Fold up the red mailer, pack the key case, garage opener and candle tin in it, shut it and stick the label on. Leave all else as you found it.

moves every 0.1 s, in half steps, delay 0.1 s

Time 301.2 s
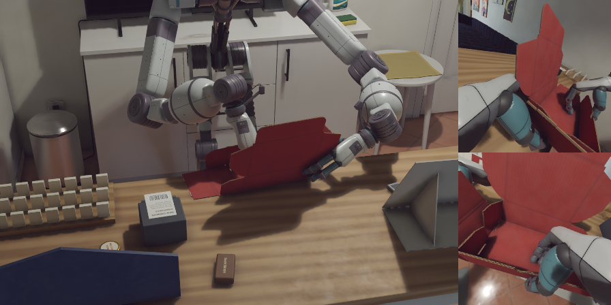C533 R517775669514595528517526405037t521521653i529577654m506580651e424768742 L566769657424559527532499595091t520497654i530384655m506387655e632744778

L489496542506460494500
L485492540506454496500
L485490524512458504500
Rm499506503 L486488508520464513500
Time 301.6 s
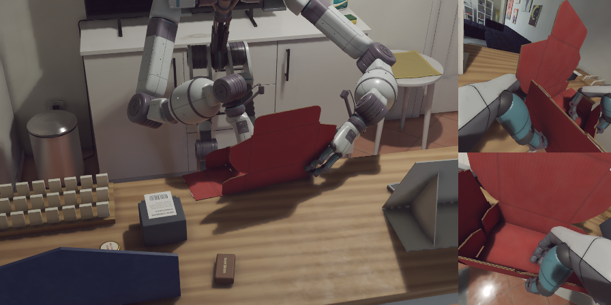C533 R517775670514595528517526405038t520520653i529577655m507580651e424769742 L564768663421561509506493600091t519497654i530383654m506387655e641743791

Rt502503500 L494486496531476519500
L500486492537486523500
L498484488539482521500t503500500e501482480
L494484488538474515500e510474484
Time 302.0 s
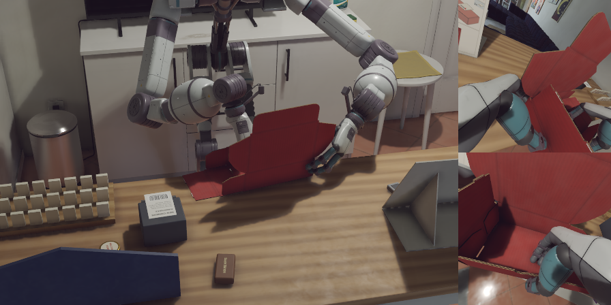C533 R517775669514595528517526405038t520520653i529577655m506580651e424769742 L563765663412548508493471595093t517498653i530384655m506385655e643741793

L490482490538468509500
L484486490534464505500
L478488491524460495500
L472498495512460486500
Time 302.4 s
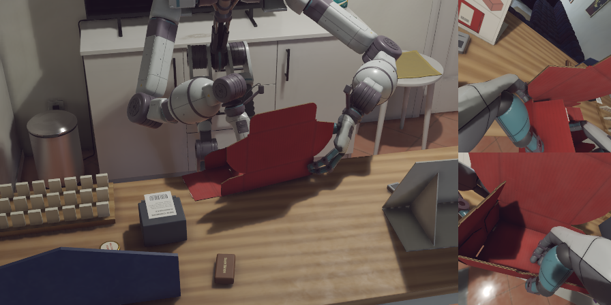C533 R517774669514595528517526405038t520520653i529577655m506580652e424768742 L561761660410543496472447580097t514502652i530385655m506382655e646735791

L470504501495462476500t507495501
L470512505483466468500
L472518507475478465500
L476522507475488465500
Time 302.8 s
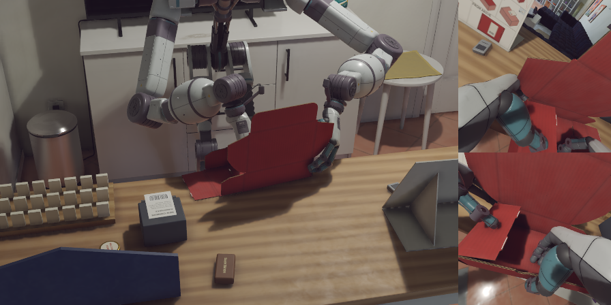C533 R517774669514595528517526405038t520520653i529578655m506581652e424768742 L557762660421556474447460575094t521499653i530385655m507383655e646734791

L482516505483496476500t499499500
L486510500494498488500
hold
L492506498
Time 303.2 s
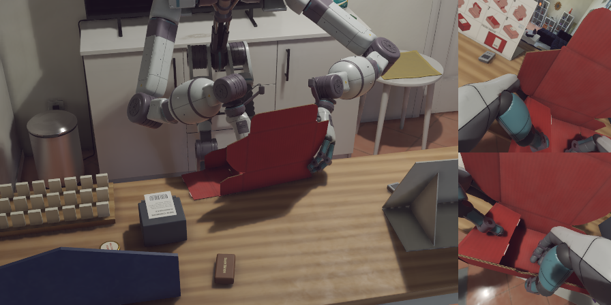C533 R517774669514595528517526405038t521520653i529578655m506581652e424768742 L556765660429562465440474576094t523498653i530385655m506382655e644739793

hold
L494506504508494490500
L496504512515480480500
L496502516521468473500e474500449
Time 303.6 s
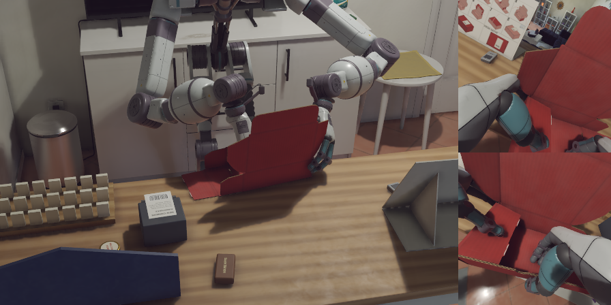C533 R517775669514595528517526405039t520520653i529578655m506580652e424768742 L556765661435567464434474571095t523499653i530385655m507381655e643739791

L499502518523462471500e466500439
L501500518521460473500e458504437
L503500518519456477500e454508439
L502502514514466484500
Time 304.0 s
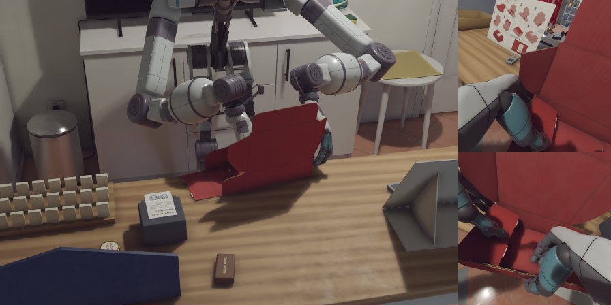C533 R517775669514595528517526405039t520520653i529578655m506580652e424769742 L558765665454579459416477549093t523499653i530384655m506386655e638739783

L502504506506484490500t498502500i500499500m500498500
Lt498503500m500497500
hold
Lt498500500m500500499
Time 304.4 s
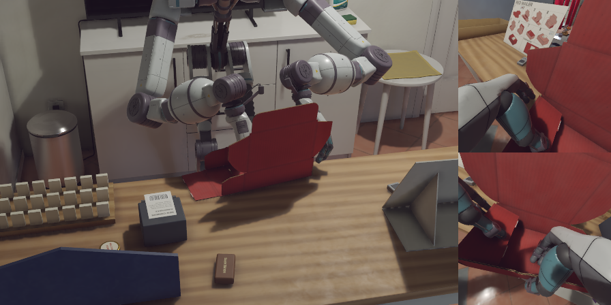C533 R517775669514595528517525405039t520520653i529578655m506580652e424768742 L559765666463583457410479538096t523501653i530384655m506384655e634740777

L498506500500494498500t498495500i500503500m500504500
L498508506496486500500i500505500m500505500
L496510510492480502500t499495500m500505500
L496512510492478502500t499495500i500505500m500505500
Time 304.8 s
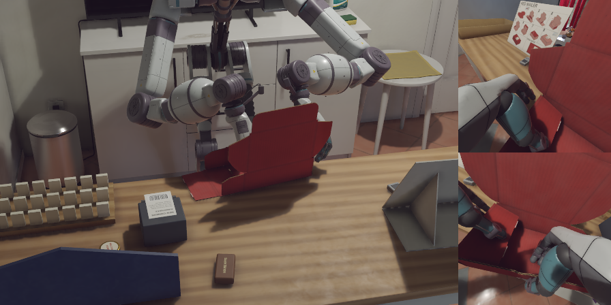C533 R517775669514595528517525405039t520520653i529578655m506580652e424768742 L558765667466582453408480532090t522498653i530388655m506388654e632742777

L494514508492478502500t499495500i500505500m500505500
L494512508494480500500t499495500i500505500m500505500
L494512506496486500500t499494500i500505500m500505500
L494514502498490498500t499495500i500505500m500505500e490508492
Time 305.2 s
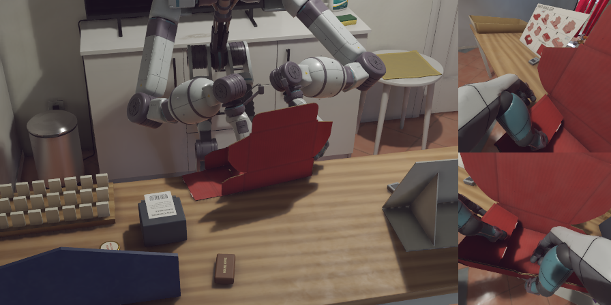C533 R517775669514595528517525405039t520520653i529578655m506580652e424768742 L557766669472578445404479520079t523493653i530394655m506394654e629747778

L496514500498492496500t499499500i500505500m500505500
L494514500500494496500t499501500i500505500m500505500
L494514500500494496500i500505500m500505500
L494514500500494496500i500505500m500505500
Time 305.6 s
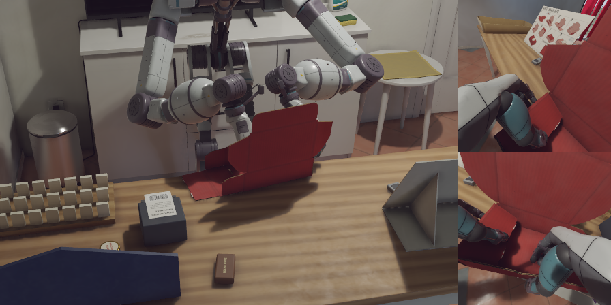C533 R517775669514595528517525405039t520520653i529578655m506580652e424769742 L556768670476578442403481514070t523492653i530401655m506402654e626749776

L494514500502496496500i500505500m500505500
L494516500502496494500i500505500m500505500
L494516500500496492500i501500500m500505500
L494518500500496492500i500499500m500505500
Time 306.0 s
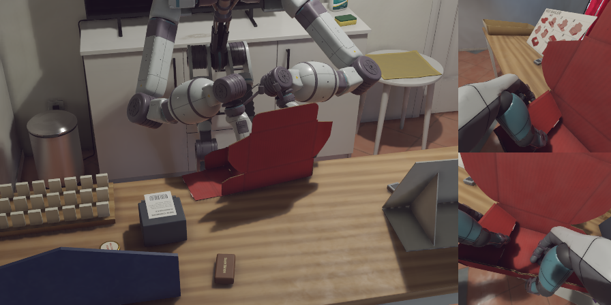C533 R517775669514595528517525405039t520520653i529578655m506580652e424769742 L555770670481578441402485511066t523493653i530404655m506408654e623750775

L494518498502498492500m500505500
L496520498502498492500m500505500
L498518498502498492500t499489500i500507499m500502499
L498518498502500492500t500474498i500516498m500506498
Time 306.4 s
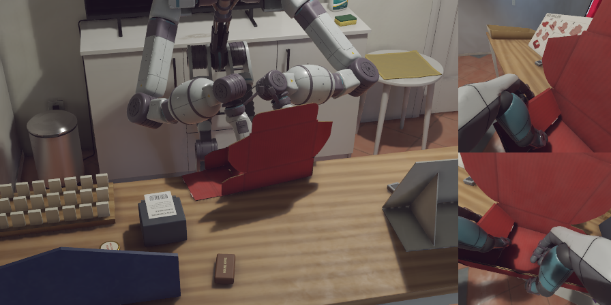C533 R517775669514595528517525405039t520520653i529578655m506580652e424769742 L555772670486579441401489509065t523492653i530402655m506411655e622751773

L500516498500502492500t501462494i500523495m500510496
L500516498500504494500t501468494i499524494m500511496
L498516500502506494500t501475494i499530493m500517496
L496516500502506494500t501484496i499528493m500516497
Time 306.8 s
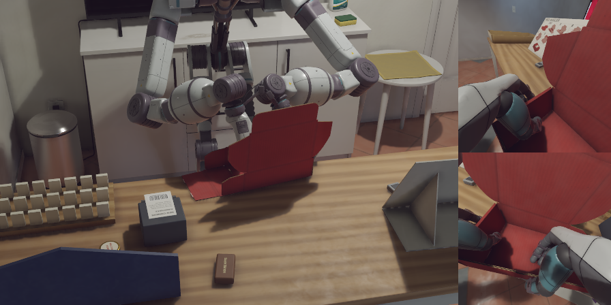C533 R517775669514595528517525405039t520520653i529578655m506580652e424769742 L557774670490580441401496510017t523456649i530415653m506422651e622751773

L494514500t501488496i500527493m500515497e504494500
L494512500502504498500t500489497i500525493m500513498
L496512500502502498500t499488496i499525492m501512497
L496514500t499486495i499525491m501512496
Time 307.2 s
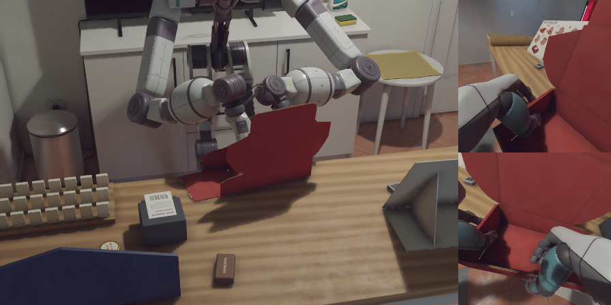C533 R517774669514595528517526405039t519520653i529578655m506580652e424768742 L558774671492580441401499511006t525454649i530423653m506431652e623749773

L496514500502500498500i499524491
L496514500t498485494
L498514500502500500500
L500514502502500500500
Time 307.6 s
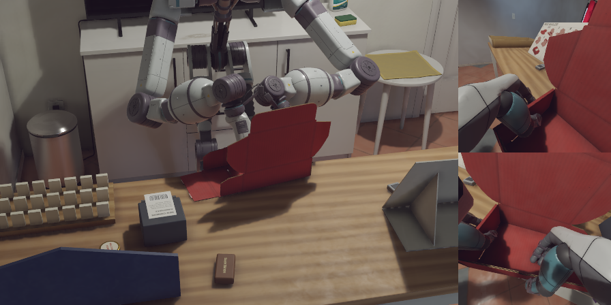C533 R517775669514595528517526405039t519520653i529578655m506580652e424769742 L558774671494580441400500510005t526454650i529426653m506433652e623749773

Lt497480493i500526491m501513496
L498514502
hold
Lt495478492i504523490m500512494
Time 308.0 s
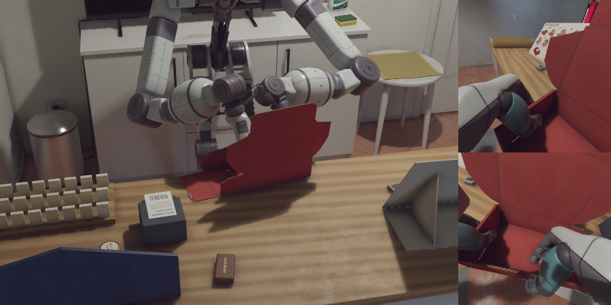C533 R517775669514595528517526405039t519520653i529578655m506580652e424769742 L558774671495580440400500509003t527457651i525430653m507436653e623750773

hold
R504502504i500502500m500506503
R502488508t502503500i500508500m500510503 Lt487474490i492518492m501504498
R500464506t502502500i500514500m500512502 L494508498498504500500
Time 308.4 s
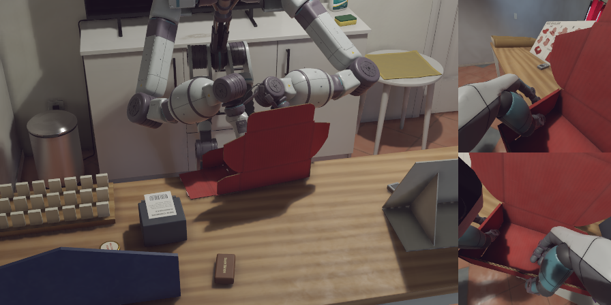C533 R517774670514595528517526405040t520520653i529579655m506582652e424769742 L559775671495581441400500508002t533459652i539431653m506442650e622750773

R498440504i500514500m500510501 Lt488473489i492519491
R498418502500494500500 L500512498500504500500t490476490i497522490m501507496
R500406498496484498500e497454452 L504512490500506500500
R502414494492468496500e466438447 L505512482500508500500
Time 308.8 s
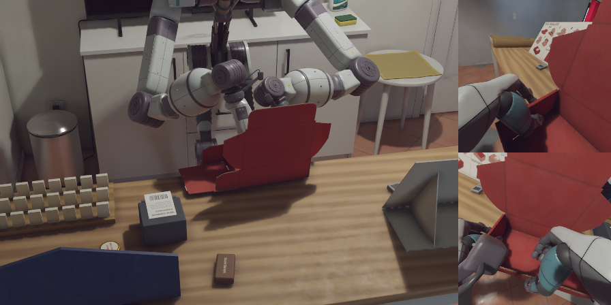C533 R517760671514595529520526405052t521521653i530594655m506594654e426765738 L558775671494580441400500509002t528457651i532431653m506438652e622750773

R504440490488454494500e457446461 L505510476502508500500
R504458488484444490500e463466479 L505510476502506500500i496518491
R506466490482440489500 L505512476500506500500
R506464488482438489500 L507512478500506500500
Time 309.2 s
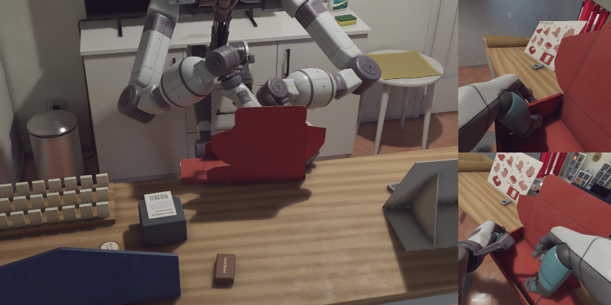C533 R517747669509597521557513419052t521522653i530594655m506594654e418754729 L559775666491580441401500515002t525458651i530433653m507437652e623748772

R508466488482438491500 L507512476500506500500
R512474484482440491500 L505512480
R519480481482442489500 L504512490500502500500
R531492477482442489500 L502512496
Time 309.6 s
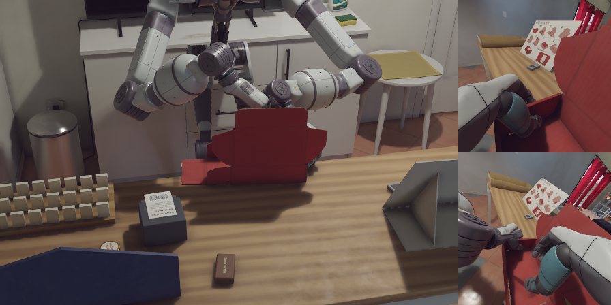C533 R520740666508599512587499451052t521522653i530594655m506594654e417749725 L559775663489580441402500517002t524458651i529433653m507437652e624747772

R547502471482440491500
R563514464482440491500
R575522460482440491500
R581532460482444491500 Lt493475490
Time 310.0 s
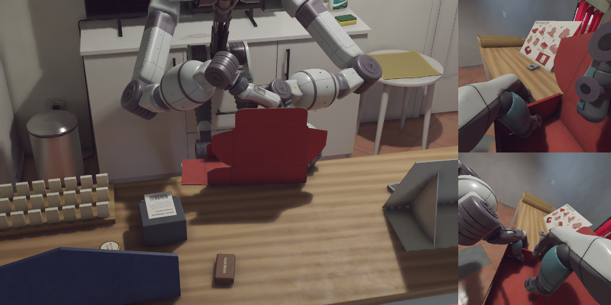C533 R532742659512599503599488494052t521522653i530594655m506594654e428745720 L559775663489580441402500518002t524458651i529433653m507437652e624747772

R585540464484448490500
R577548476488464494500
R562546488494484498500
R538536495
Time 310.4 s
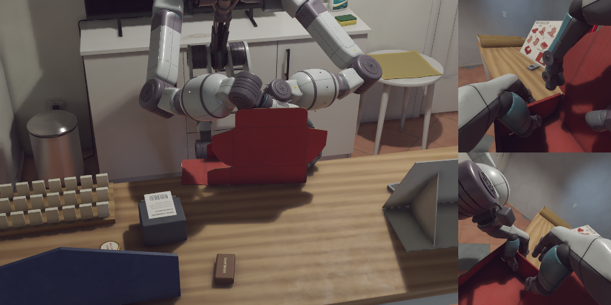C533 R548751653516599499596485522052t521522653i530594655m506594654e443743716 L559775663489580441402500518002t524458651i529433653m507437652e624747772

R514518498498500498500
hold
R500502498
hold
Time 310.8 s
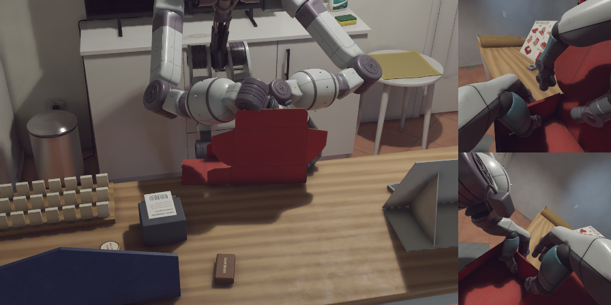C533 R550753653517599498596484522052t521522653i530594655m506594654e444744717 L559775663489580441402500518002t524458651i529433653m507436652e624747772

L502514498502498500500
R498504498 L502514498502492498500
L502514498502488498500e484504488
R498506498 L502514500502486500500e484506488
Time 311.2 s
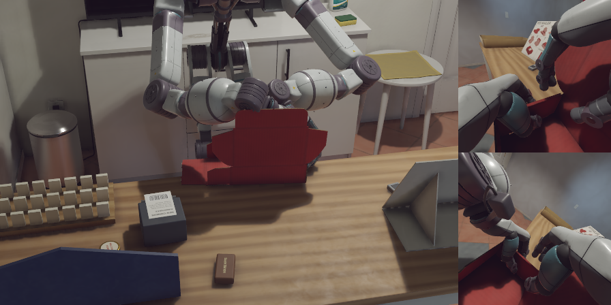C533 R550753653517599498596484522052t521522653i530594655m506594654e444744717 L559775663492580441401500514002t524458651i529433653m507436652e623748772

L502514500502486500500e482508489
R498506500 L502514500500486500500
L502514500500490500500
R500504498 L504514500502494500500
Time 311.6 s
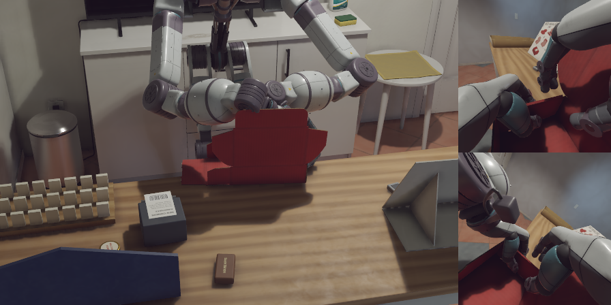C533 R549754653517599498596484522052t521522653i530594655m506594654e443744717 L559775663497580440400500505003t523458651i529434652m507435653e619749769

Lt493475490m500512494
hold
hold
L504514500
hold
R502502498
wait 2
R494510502500514502500
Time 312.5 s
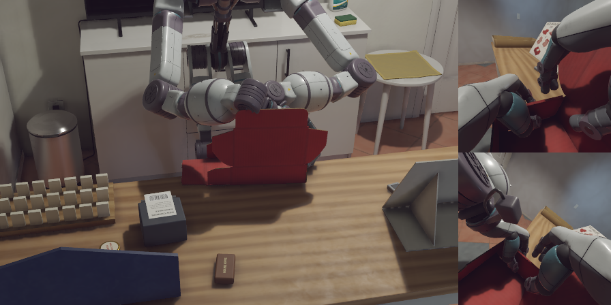C533 R549754653517599498596484522052t521522653i530594655m506594654e443744717 L559775663497580440400500504003t522458651i529434652m505435653e619749768

R488520506502526502500
R490524506502522500500
R494522502500512500500
R500522500
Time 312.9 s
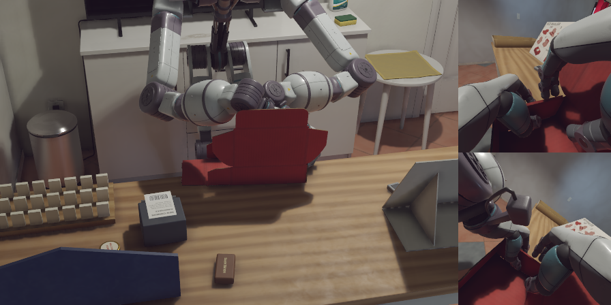C533 R548757654515599497598485509052t521522653i530594655m506594654e439748720 L559775663497580440400500504003t522458651i529434652m505435653e619749768

R500522498
R500520498 Li500516493
hold
hold
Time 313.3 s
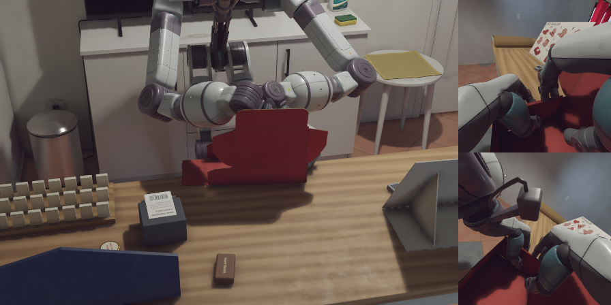C533 R547759654517599495598484508053t521522653i529595655m506594653e438750722 L559775663497580440400500504003t522458651i529434652m505435653e618749768

R500526498i501499500m500500502
R498532498
R498538498m500501503
R498544496
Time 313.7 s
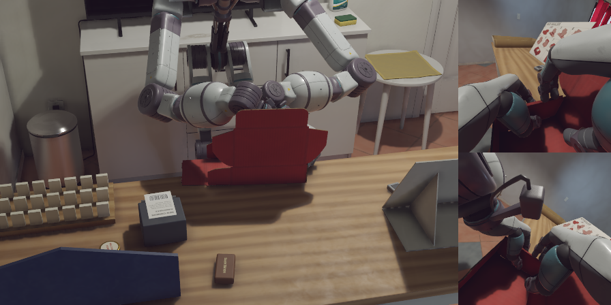C533 R548759655518598495598483508052t521522653i530595655m506594653e438751722 L559774663498580440400500504003t522458651i528434652m505435653e618749768

R498544496
Ri500498500
Rm500500504
hold
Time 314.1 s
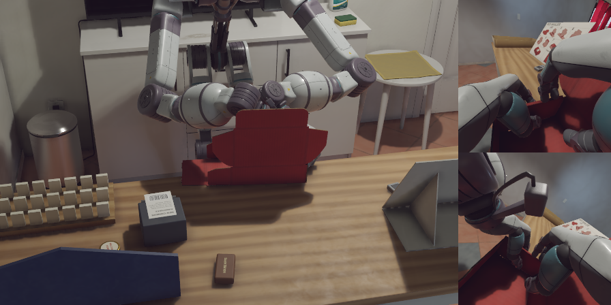C533 R547759654520598494598481508053t521522653i530595655m506595653e438752723 L559774663498580440400500503003t522458651i528434652m505435653e618749768

Ri500498499 Lt493477491i501514493m501509496
Rm501501505 Lt491484494i501510496m501507497
Ri500497499 Lt492490496i501505497m501505498
Lt493493497i500503498m501504498
Ri499497500m500501505 Lt495495498i500501499m501503499
Lt497496498i500500501
Rm500502505 Lt498496499i500499500
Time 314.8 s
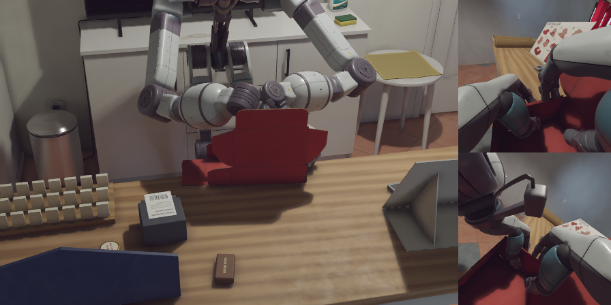C533 R547759654520598494598480508052t521522653i530594654m506594654e438752723 L560775663498580440400500503005t519460652i530433652m506435653e618749768

Lt499495499i500501500m500504499
Rm500502504 Lm500504500
Ri500499501 Lt499496500m500502500
R500548498m500503504 Lt500499500i500500499m500501500
R500550498 Lt500500499i500499500m500499500
R500552498i501500500 Lt500501499m500499499
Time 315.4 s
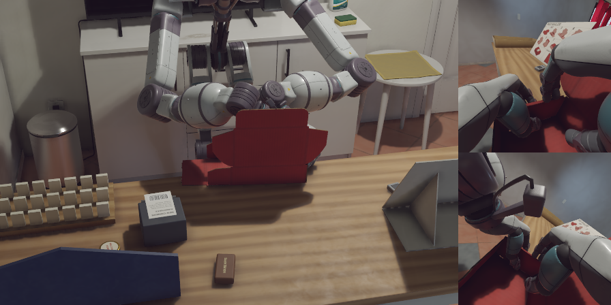C533 R547759654521598494598480508052t521522653i529593655m506594655e437752723 L560775663498580440400500503007t520462652i530432652m507435653e619749769

Li500498500m500498499
R500552496m500501502 L502510496t500501500i500498500m500498500
Rm500498501 L500506496t499503500i500496500m500496501
Rm499497501 L498504496t500507501i500491501m500488502
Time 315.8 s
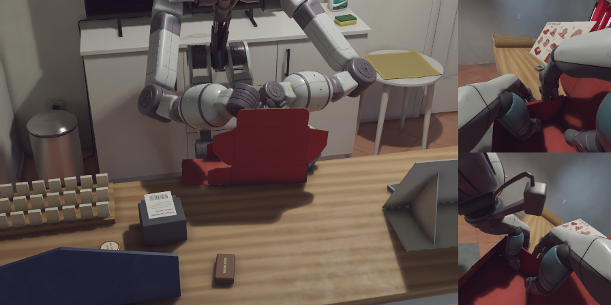C533 R547760654521598495598480508055t521522653i530595655m506598656e438752723 L560775664498580440400500503010t520463652i530430653m507434652e619750769

Ri501497500m499496501 L498502494t501508501i500488501m500485501
Rm499496500 L500500494t502505501i500490502m499482501
Ri501497500m500495500 L500500494t502501501i500494501m499488501
Ri501497500m500495500 Lm499496501
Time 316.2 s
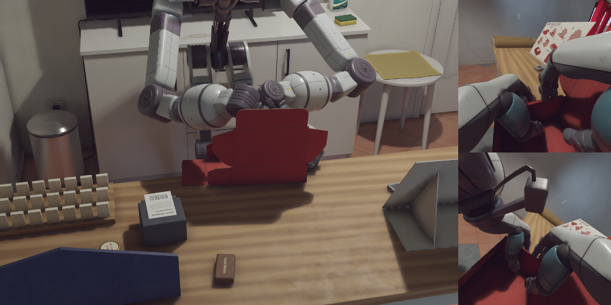C533 R547760654521598495598480508054t521522653i530595654m506598656e438752723 L559774664498580440400500503034t521471653i530417654m506414654e618749768

Ri501497500m500494500 Lt500498500m500501500
Lt500498500i500499500
Rm499493499 Lm500502500
Ri501497501
R498536498m499493499
R500522498m500492499
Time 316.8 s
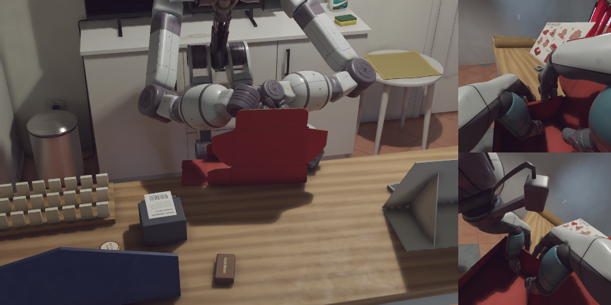C533 R548760655521598496598480508054t521522653i530595654m506597655e438752723 L559774664498580440400500503032t521468653i530416654m506416654e618749768

R502508498
R502492498m500491498
R500476498 Lm500499500
R500464500
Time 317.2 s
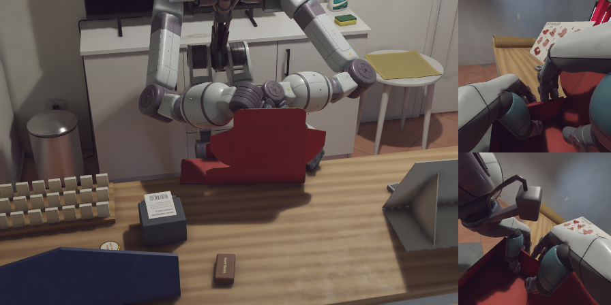C533 R548757654516599496598484508048t521522653i531592655m506589654e439749721 L559774663498580441400500503032t521469653i530416654m506416654e618749768

R500474500i499502500m500503500 L498502500
Rm500506501
hold
R500502500
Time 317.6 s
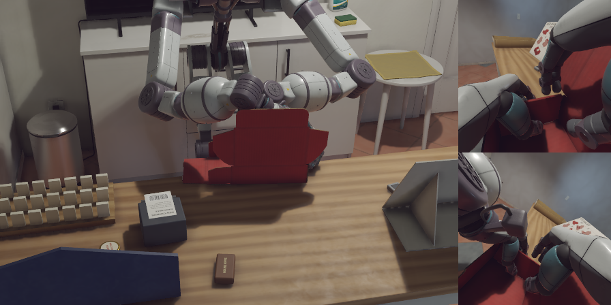C533 R548754654515599496599485508051t522522653i530593655m506593654e439747720 L559774663498580441400500503033t521469653i530416654m506415654e618750768

hold
hold
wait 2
R498500502
hold
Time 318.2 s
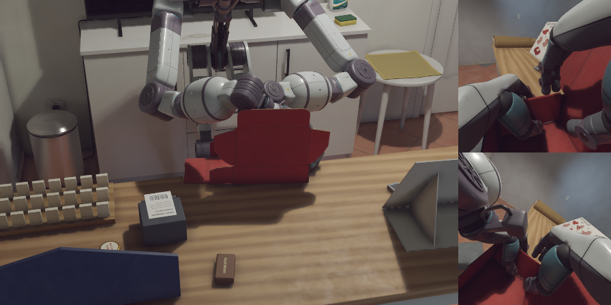C533 R548754654515599496599485508052t522522653i530594655m506594655e439747720 L559774663498580441400500503032t521469653i530416654m506416654e618749768

R500502500 Lm500500501
Lt500499500
Li500503500m500503500
R500500500 Li500504500m500505500
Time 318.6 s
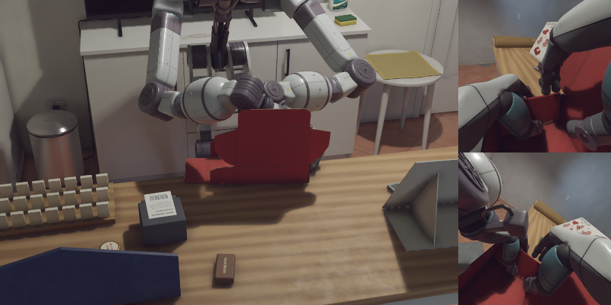C533 R547754654515599496599485508052t522522653i530594655m506594655e439747720 L559774663498580441400500503032t521469653i530416654m506416655e618749768

Li500504500m500505500
Li500504500m500505500
Li500499500m500505500
Lt500492498i500504499m500502499
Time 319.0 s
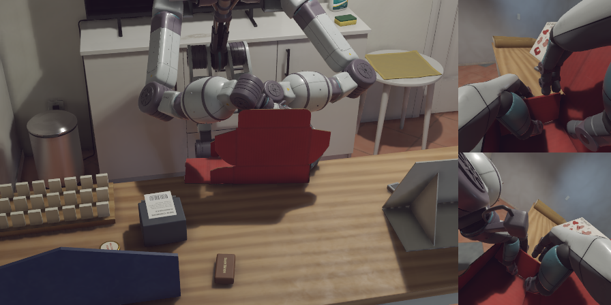C533 R547754654515599496599485508052t522522653i530594655m506594655e439747720 L559774663498580441400500503027t521469653i530420655m506422655e618749768

Lt502478494i499512496m500505497
Lt503466489i499520493m500509496
Li499518493m500510496
Lt502485495i500513496m500507498
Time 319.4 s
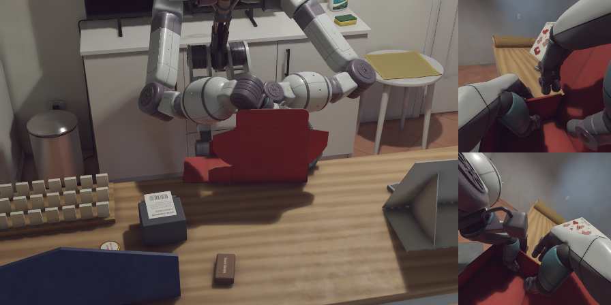C533 R547754654515599496599485508052t522522653i530594655m506594655e439747720 L559775663498581441400500503004t521453650i529428652m506427652e618750768

Lt503489497m501506499
Lt504488496i500512497m501507498
Lt503485495i500512496m500508497
Lt503484495i499512496m500508497
